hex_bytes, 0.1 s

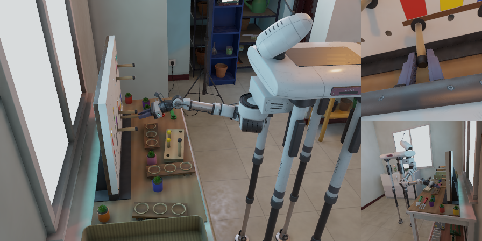R -224 1003 1569, -94 33 -11, -12 0 99, 20. Base. Camera 1116, 0 55 83, 100 0 0

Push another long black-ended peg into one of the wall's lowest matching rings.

8207FC857800800800FEA800800800
